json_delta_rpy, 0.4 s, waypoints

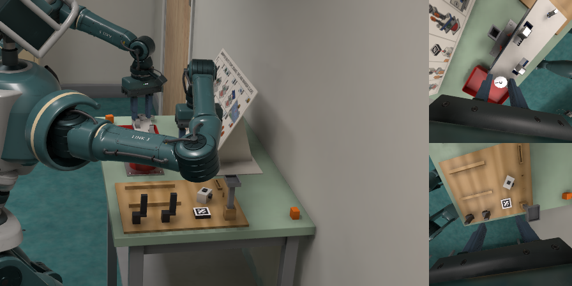R 367 -302 187, 0 0 -100, 86 -51 0, 64. L 480 69 131, 1 0 -100, -99 17 -1, 34. Base. Camera -716 -1453 930, 64 65 -41, 73 -68 7

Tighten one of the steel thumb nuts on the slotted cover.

{"right": {"position": {"x": 0.0, "y": 0.0, "z": 0.1}, "grip": 0.57}, "left": {"position": {"x": 0.0, "y": 0.1, "z": 0.2}, "rotation": {"roll": 0.0, "pitch": 0.0, "yaw": 0.1}, "grip": 0.00}}
